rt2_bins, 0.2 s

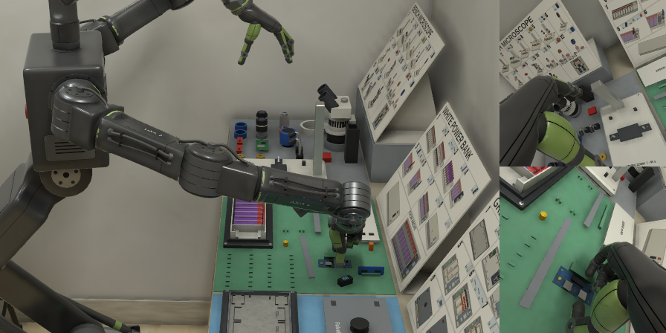R 567 -363 801, 0 0 -100, 19 98 0, 23, tips 17 21 106, 16 74 108, 7 43 74, -10 40 66, -22 39 60. L 490 67 1117, 0 0 -100, -100 0 0, 96, tips 15 12 123, 21 -106 124, 4 -106 125, -13 -107 122, -28 -104 102. Base. Camera 112 -1842 1743, 16 89 -43, 98 -17 1

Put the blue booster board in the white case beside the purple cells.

0 125 130 129 128 128 127 194 128 128 128 128 128 128 128 128 128 128 128 128 128 128 128 128 128 128 128 128 128 0 128 128 128 128 128 128 128 128 128 128 128 128 128 128 128 128 128 128
